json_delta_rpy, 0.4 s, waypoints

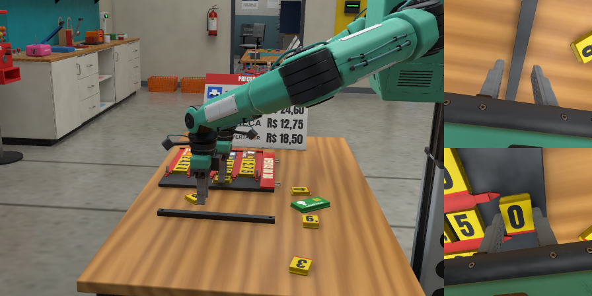R 567 66 894, 1 -1 -100, -3 100 -1, 39. L 584 310 921, 0 0 -100, 1 -100 0, 38. Base. Camera 369 1495 1403, 13 -95 -28, -99 -14 1

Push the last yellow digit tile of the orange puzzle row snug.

{"right": {"position": {"x": 1.6, "y": -24.4, "z": -2.2}, "rotation": {"roll": -0.4, "pitch": 0.1, "yaw": 0.1}, "grip": 0.49}, "left": {"position": {"x": -33.7, "y": -0.6, "z": -38.0}, "rotation": {"roll": -0.1, "pitch": 0.0, "yaw": -0.5}}, "base": {"forward": -0.1, "left": 0.1, "turn_left": 0.0}}
